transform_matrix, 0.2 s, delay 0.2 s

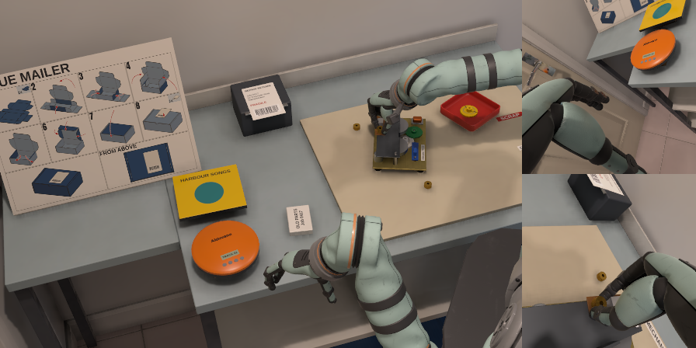R 426 -441 67, 0 0 -100, 87 -49 0, 4, tips 13 27 105, 13 50 106, 6 37 53. L 392 102 194, 0 0 -100, -100 0 0, 81, tips 13 10 103, 18 -89 104, 3 -89 105. Base. Camera 83 775 1222, 33 -62 -71, -92 -40 -8
right matrix: 0.491 0.871 0.004 0.426 0.871 -0.491 0.003 -0.441 0.005 0.001 -1.000 0.067; gripper: 0.004; thumb: 0.013 0.027 0.105; index: 0.013 0.050 0.106; middle: 0.006 0.037 0.053
left matrix: 0.000 -1.000 -0.002 0.392 -1.000 0.000 0.002 0.102 -0.002 0.002 -1.000 0.194; gripper: 0.081; thumb: 0.013 0.010 0.103; index: 0.018 -0.089 0.104; middle: 0.003 -0.089 0.105
base: 0.000 0.000 0.000

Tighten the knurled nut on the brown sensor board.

right matrix: 0.288 0.958 0.001 0.425 0.958 -0.288 0.005 -0.440 0.005 0.000 -1.000 0.067; thumb: 0.013 0.026 0.105; index: 0.013 0.051 0.106; middle: 0.005 0.038 0.052
left matrix: 0.000 -1.000 -0.001 0.392 -1.000 0.000 0.001 0.102 -0.001 0.001 -1.000 0.194
